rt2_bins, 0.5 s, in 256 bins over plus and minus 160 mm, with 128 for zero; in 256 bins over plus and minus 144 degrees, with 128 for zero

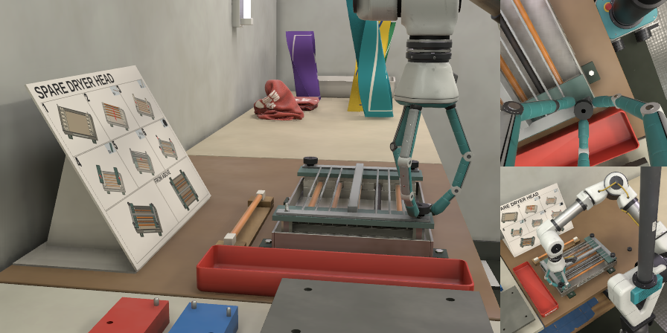R 344 205 70, 0 0 -100, -59 81 0, 29, tips 0 -21 200, 18 11 199, -19 11 199. Camera 368 1149 325, 22 -95 -21, -97 -23 0

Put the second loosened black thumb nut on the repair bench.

0 128 128 128 128 128 152 241 128 132 127 124 125 127 132 126 127
